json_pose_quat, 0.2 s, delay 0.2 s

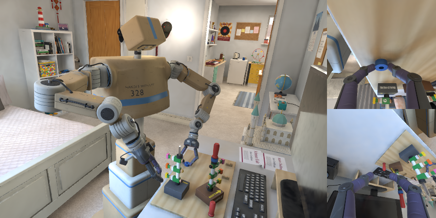R 470 -235 981, 33 45 -83, -81 59 0, 36, tips 0 -26 146, 0 26 147. L 281 179 760, 21 -47 -86, 92 40 0, 25, tips 0 21 146, 0 -21 146. Base. Camera 939 -695 1464, -67 66 -33, 69 72 5
{"right": {"position": [0.470, -0.235, 0.981], "rotation": [0.261, -0.431, 0.853, 0.133], "gripper": 0.036, "thumb": [0.000, -0.026, 0.146], "index": [0.000, 0.026, 0.147]}, "left": {"position": [0.281, 0.179, 0.760], "rotation": [0.226, 0.529, 0.805, -0.146], "gripper": 0.025, "thumb": [0.000, 0.021, 0.146], "index": [0.000, -0.021, 0.146]}, "base": [0.000, 0.000, 0.000]}

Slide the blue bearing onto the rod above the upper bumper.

{"right": {"index": [0.000, 0.027, 0.147]}, "left": {"position": [0.303, 0.186, 0.817], "gripper": 0.010, "thumb": [0.000, 0.011, 0.142], "index": [0.000, -0.005, 0.141]}}
